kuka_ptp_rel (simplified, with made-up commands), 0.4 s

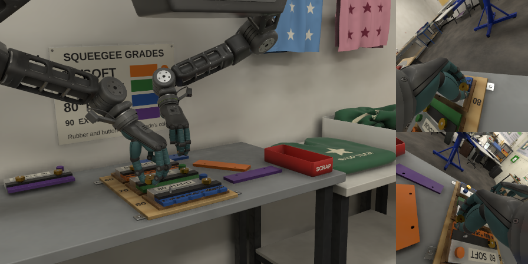R joints 50 32 -97 100 88 -73 -99, 250 -71 926, 0 0 -100, -96 28 0, 17, tips 15 31 124, 24 63 125, 6 62 125, -10 43 56. L joints 33 56 -103 127 62 -52 -72, 76 130 926, 0 0 -100, 78 62 0, 17, tips 15 -30 124, 23 -63 125, 7 -62 125, -10 -43 56. Torso joints 575. Base. Camera -773 578 1236, 80 -56 -21, -58 -82 -3

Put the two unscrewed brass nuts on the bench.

R: PTP_REL {A1 -7.52, A2 17.78, A3 0.74, A4 12.71, A5 -6.33, A6 15.68, A7 13.26}
R: GRIP(2.0)
L: PTP_REL {A1 -5.87, A2 16.82, A3 3.03, A4 -0.55, A5 3.67, A6 22.88, A7 7.02}
L: GRIP(2.2)
L: SET_thumb({thumb_x -1.3, thumb_y -0.1, thumb_z -0.5})
L: SET_middle({middle_x 0.3, middle_y -0.6, middle_z 1.1})
